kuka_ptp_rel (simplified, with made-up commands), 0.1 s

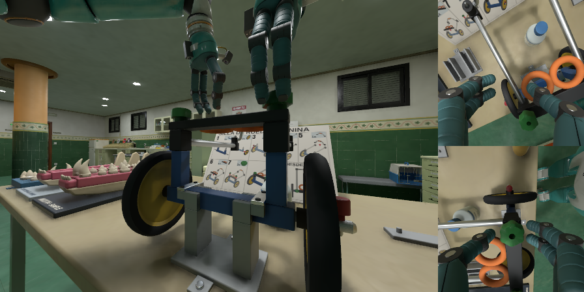R joints 144 39 -100 88 -44 82 78, 400 28 1155, -2 2 -100, -99 16 3, 46, tips 0 -32 146, 12 31 147, -12 31 147. L joints 122 65 -76 89 -70 96 -76, 506 173 1187, 17 -7 -98, -63 -77 -5, 46, tips 0 32 146, 12 -31 147, -12 -31 146. Torso joints 465. Base. Head 21 -1. Camera 191 32 1087, 94 35 1, 35 -94 0

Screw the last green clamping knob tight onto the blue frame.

R: PTP_REL {A1 -1.19, A2 -0.06, A3 1.87, A4 -0.16, A5 -1.25, A6 1.05, A7 -11.10}
R: GRIP(46.7)
L: PTP_REL {A1 -0.10, A2 0.03, A3 0.28, A4 0.08, A5 -0.09, A6 0.15, A7 0.09}
L: GRIP(46.7)
